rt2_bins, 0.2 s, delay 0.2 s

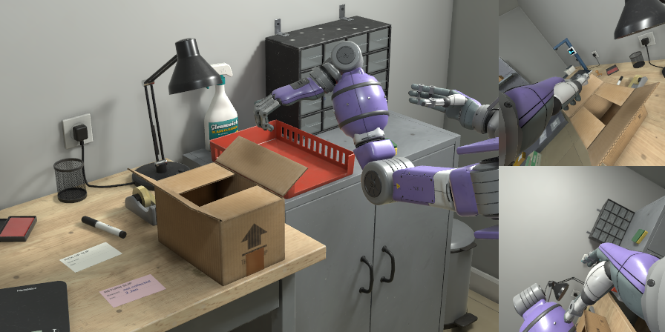R 475 36 357, 48 86 17, 88 -48 -8, 96, tips 15 -12 123, 21 106 124, 4 106 125, -13 107 122. L 589 342 296, 7 26 -96, -22 -94 -27, 0, tips 64 -96 80, 23 -80 105, 5 -84 111, -14 -78 105. Camera -929 1204 998, 81 -42 -41, -47 -88 -2

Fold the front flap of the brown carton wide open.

0 128 128 128 128 128 128 0 128 128 128 128 128 128 128 128 128 128 128 128 127 128 128 128 128 128 255 128 128 128 128 128 128 128 128 128 128 128 128
